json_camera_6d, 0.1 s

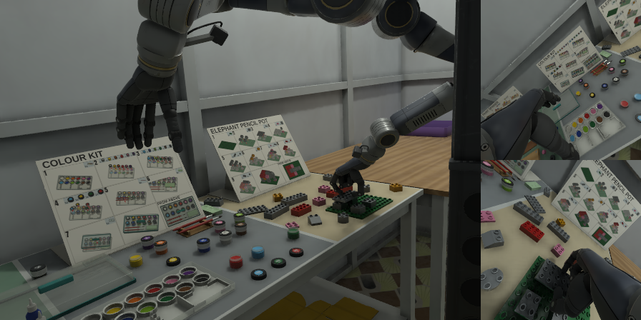R 341 116 1162, 9 97 21, -68 -10 73, 19, tips 17 23 107, 17 70 108, 6 45 63, -10 43 56, -22 42 50. L -140 -29 637, 9 97 21, 65 10 -75, 96, tips 15 12 123, 21 -106 124, 4 -106 125, -13 -107 122, -28 -104 102. Base. Camera 422, -9 -97 -21
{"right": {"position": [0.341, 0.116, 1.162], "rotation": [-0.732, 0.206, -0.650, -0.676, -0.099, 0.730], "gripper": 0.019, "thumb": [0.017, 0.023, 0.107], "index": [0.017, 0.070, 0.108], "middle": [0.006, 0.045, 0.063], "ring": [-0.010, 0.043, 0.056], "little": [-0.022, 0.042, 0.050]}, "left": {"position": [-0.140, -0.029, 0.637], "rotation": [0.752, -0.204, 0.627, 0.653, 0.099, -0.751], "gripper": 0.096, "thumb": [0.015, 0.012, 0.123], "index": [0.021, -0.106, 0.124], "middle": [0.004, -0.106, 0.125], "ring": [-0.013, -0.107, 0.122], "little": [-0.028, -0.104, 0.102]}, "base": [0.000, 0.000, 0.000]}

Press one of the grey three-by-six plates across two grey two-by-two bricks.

{"right": {"position": [0.341, 0.118, 1.164], "rotation": [-0.714, 0.205, -0.669, -0.696, -0.105, 0.710], "gripper": 0.004, "thumb": [0.017, 0.030, 0.105], "index": [0.018, 0.062, 0.105], "middle": [0.006, 0.045, 0.063], "ring": [-0.010, 0.043, 0.056], "little": [-0.021, 0.042, 0.050]}, "left": {"position": [-0.140, -0.029, 0.637], "rotation": [0.752, -0.203, 0.627, 0.653, 0.099, -0.751], "gripper": 0.096, "thumb": [0.015, 0.012, 0.123], "index": [0.021, -0.106, 0.124], "middle": [0.004, -0.106, 0.125], "ring": [-0.013, -0.107, 0.122], "little": [-0.028, -0.104, 0.102]}, "base": [0.000, 0.000, 0.000]}
